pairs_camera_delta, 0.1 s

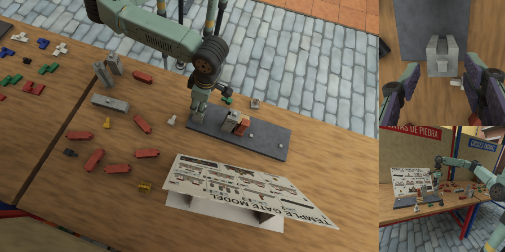R 37 -77 697, -5 36 93, -35 87 -35, 53. Base. Camera 761, 5 -36 -93

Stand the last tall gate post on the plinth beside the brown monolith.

position x=-29 y=-22 z=-22 rotation rx=-0.2 ry=+1.3 rz=+3.3 grip=+3
